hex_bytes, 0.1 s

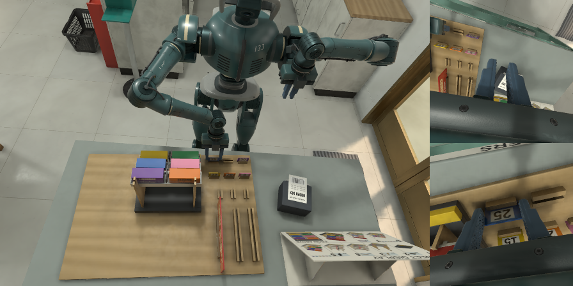R 86 1047 604, 2 97 -26, 100 -1 4, 49. L 325 701 673, -1 100 1, 100 1 5, 16. Base. Camera 1086, 7 84 54, 100 -9 0

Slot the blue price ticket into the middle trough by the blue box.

7F28017C6800800800A5C800800800800800800DB6800800800
